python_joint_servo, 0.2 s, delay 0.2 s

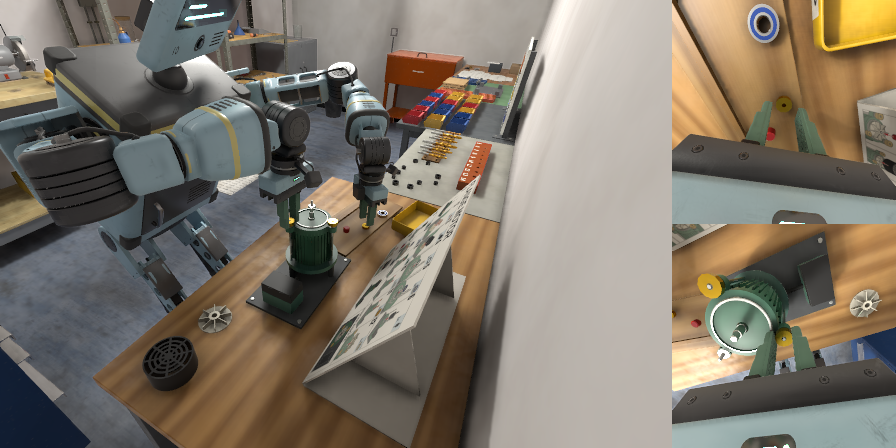R joints 135 21 -93 99 -75 90 -96, 473 -52 177, 0 0 -100, -12 -99 0, 21. L joints 135 37 -119 94 -78 70 105, 549 219 47, 0 -1 -100, 80 -60 0, 32. Torso joints 379. Base. Camera 821 -519 579, -37 73 -58, 88 47 4
right.servo_j([2.357, 0.374, -1.631, 1.731, -1.303, 1.572, -1.673])
right.gripper.move(0.021)
left.servo_j([2.351, 0.644, -2.074, 1.637, -1.360, 1.223, 1.833])
left.gripper.move(0.032)
torso.move(0.379)
base.move(0.000, 0.000, 0.000)

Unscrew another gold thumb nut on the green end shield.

right.servo_j([2.321, 0.379, -1.588, 1.735, -1.335, 1.600, -2.315])
right.gripper.move(0.012)
left.servo_j([2.395, 0.652, -2.049, 1.641, -1.326, 1.277, 1.823])
